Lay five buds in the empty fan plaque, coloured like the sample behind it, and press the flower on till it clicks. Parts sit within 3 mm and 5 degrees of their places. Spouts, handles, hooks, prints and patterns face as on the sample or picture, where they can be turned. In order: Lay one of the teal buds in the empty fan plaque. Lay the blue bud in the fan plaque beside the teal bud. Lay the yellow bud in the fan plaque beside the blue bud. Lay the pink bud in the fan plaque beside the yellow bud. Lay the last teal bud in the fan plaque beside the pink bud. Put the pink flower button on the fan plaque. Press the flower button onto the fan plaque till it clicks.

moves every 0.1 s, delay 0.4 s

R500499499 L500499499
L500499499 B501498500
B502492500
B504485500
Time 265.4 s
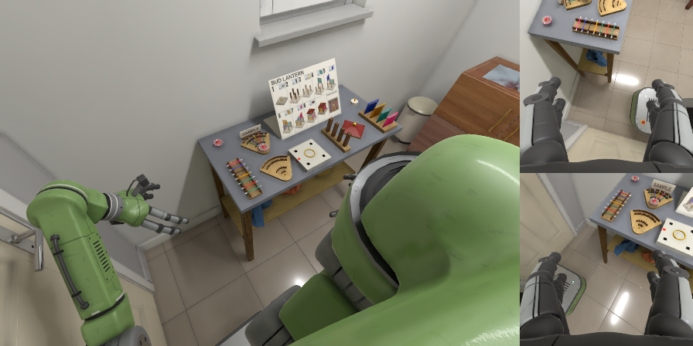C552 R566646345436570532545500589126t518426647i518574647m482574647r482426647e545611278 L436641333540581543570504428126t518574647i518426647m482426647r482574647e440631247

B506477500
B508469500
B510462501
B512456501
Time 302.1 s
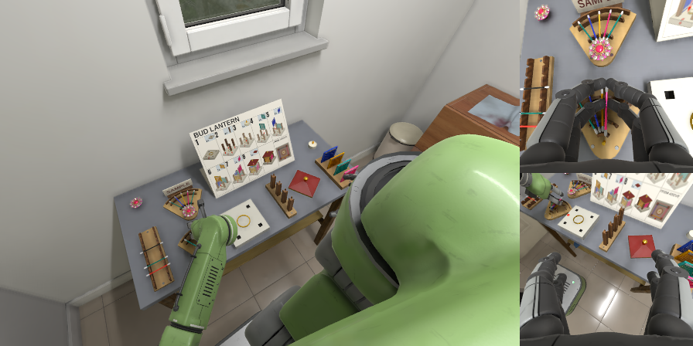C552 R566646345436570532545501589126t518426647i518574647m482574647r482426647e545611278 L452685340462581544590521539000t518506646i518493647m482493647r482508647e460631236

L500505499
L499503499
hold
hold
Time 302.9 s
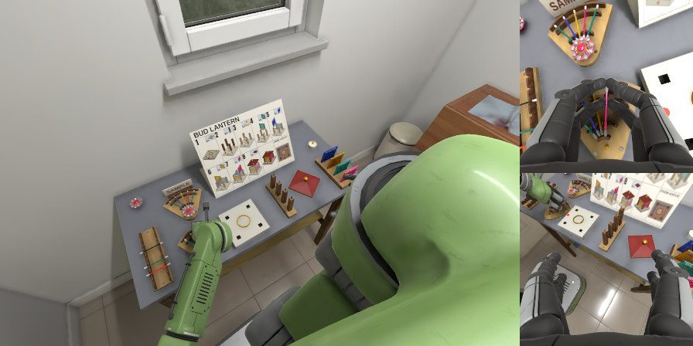C552 R566646345436570532545501589126t518426647i518574647m482574647r482426647e545611278 L454689340468582548594522525000t518506646i518493646m482492647r482509647e459632234

Lt500505500i500497500m500497500r500502500
Li500496500m500497500r500503500
Lm500497500
L499499499r500501500
L499496499500498500500t500501500m500499500
L499494498501495500500
L498492498501491500500
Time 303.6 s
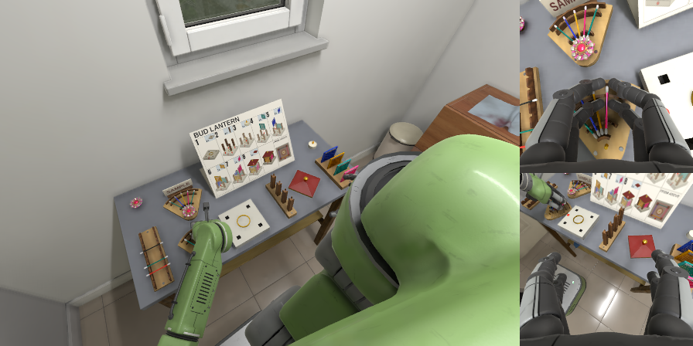C552 R566646345436570532545501589126t518426647i518574647m482574647r482426647e545611278 L454689340468582548594522525004t518510646i518490646m482490647r482511646e459632234

L496492497502487500500
L495493496502484500500
L493496495502482500500
L490497493503481500500
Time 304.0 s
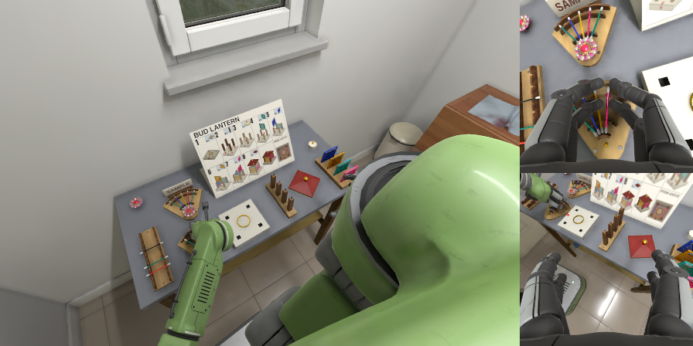C552 R566646345436570532545501589126t518426647i518574647m482574647r482426647e545611278 L453688339465581547593522530007t518511646i518489646m482488647r482511646e459632234

L488497491503481500500
L485498489502482500500
L483498489502482501500
L482497487503481501500
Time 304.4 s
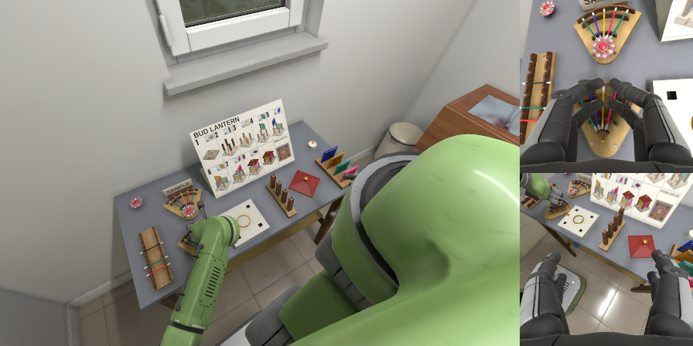C552 R566646345436570532545501589126t518426647i518574647m482574647r482426647e545611278 L450685338455580540583521552007t518511646i518489646m482488647r482511646e461631238

L480497486503481500500
L478499484502481500500
L478499484502481500500
L477499484502481501500
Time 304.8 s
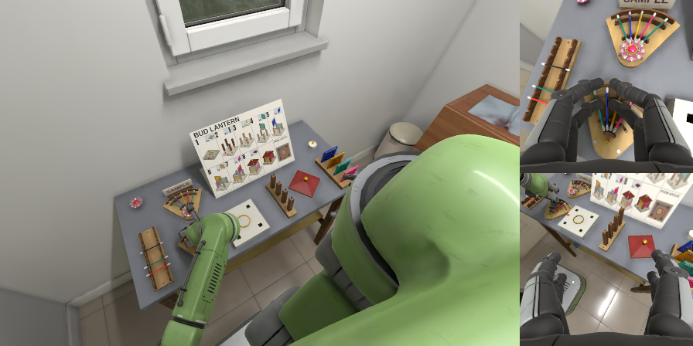C552 R566646345436570532545501589126t518426647i518574647m482574647r482426647e545611278 L443684333444578528563518576007t518511646i518488646m482488647r482511646e461631240

L477499484503481501500
L477499483503481500500
L478500483502482500500
L478500484502482500500
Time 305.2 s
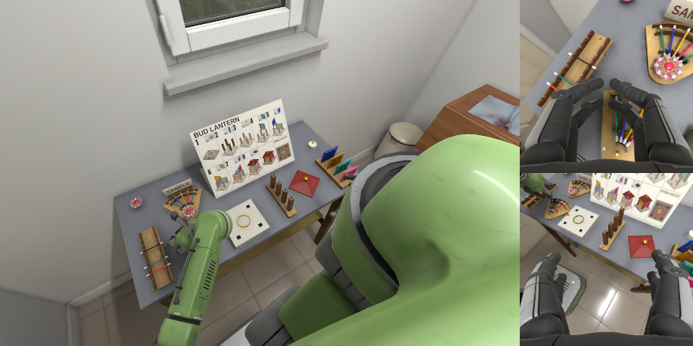C552 R566646345436570532545501589126t518426647i518574647m482574647r482426647e545611278 L433684326438577514539515591007t518511646i518488646m482488647r482511646e460630241

L479501485503481501500
L481501486503481501500
L483501487502481500500
L485501488502481500500
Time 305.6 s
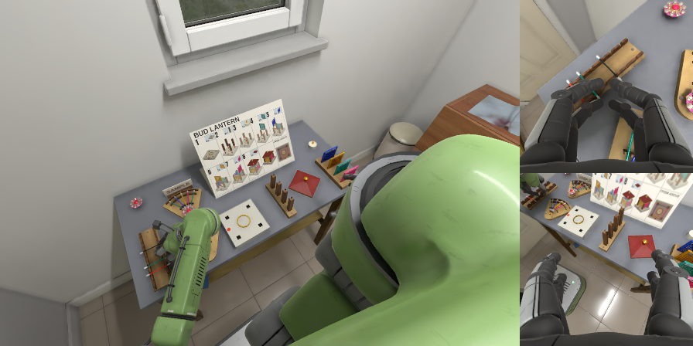C552 R566646345436570532545501589126t518426647i518574647m482574647r482426647e545611278 L425684319436577501516512598007t518511646i518488646m482488647r482511646e458630242

L488501489502482500500
L490501491503482500500
L492501493503482500500
L494501494502483500500
